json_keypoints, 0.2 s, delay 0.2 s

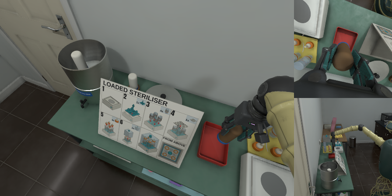R 870 -524 201, -1 0 -100, -13 99 0, 46. Camera 537 -348 715, 49 28 -83, 49 -87 0
{"arm": {"points": [870.8, -524.3, 321.5, 874.4, -557.0, 201.4, 865.5, -491.1, 201.6]}}

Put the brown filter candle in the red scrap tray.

{"arm": {"points": [863.0, -524.5, 302.1, 881.8, -550.5, 183.0, 874.1, -494.2, 183.0]}}
